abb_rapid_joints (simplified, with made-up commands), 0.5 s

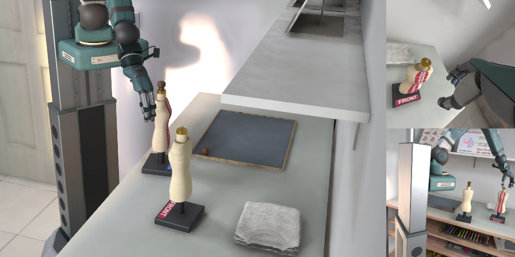R joints 13 28 113 -1 6, 619 -108 339, 7 5 -100, 95 -30 5, 47, tips 15 16 125, 24 78 125, 6 79 125. Torso joints 827. Base. Camera 1679 -737 861, -73 55 -42, 59 81 3
MoveAbsJ [12.8,28.0,113.3,-1.3,6.2], v10, fine, tool0;
g_MoveTo 47.0;
Set_thumb [15.1,16.3,124.5];
Set_index [23.7,77.9,125.1];
Set_middle [6.0,78.8,125.3];
Set_torso [827.1];
Set_base [0.0,0.0,0.0];

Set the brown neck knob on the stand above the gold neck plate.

MoveAbsJ [1.9,27.1,123.6,-10.0,4.8], v300, fine, tool0;
g_MoveTo 39.2;
Set_thumb [15.2,22.6,123.5];
Set_index [23.8,73.3,125.2];
Set_middle [6.0,73.3,124.3];
